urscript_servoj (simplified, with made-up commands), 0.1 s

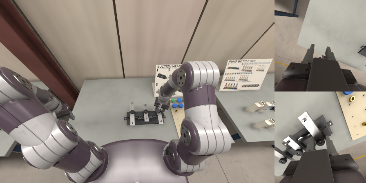R joints 0 10 35 112 1 23 22, 364 -185 121, 0 0 -100, -37 -93 0, 38. L joints 43 15 11 118 0 35 -26, 297 414 189, -1 0 -100, 30 -96 0, 40. Torso joints 763. Base. Camera 18 -3 783, 63 -3 -78, -5 -100 0
right: servoj([-0.0070, 0.1814, 0.6034, 1.9507, 0.0113, 0.4095, 0.3779])
right: rq_move(153)
left: servoj([0.7586, 0.2658, 0.2004, 2.0679, -0.0032, 0.6123, -0.4559])
left: rq_move(146)
set_torso([0.763])
set_base([0.000, 0.000, 0.0000])

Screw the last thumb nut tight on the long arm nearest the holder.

right: servoj([-0.0126, 0.1811, 0.6030, 1.9487, 0.0013, 0.4139, -0.0961])
set_base([0.000, 0.000, 0.0001])
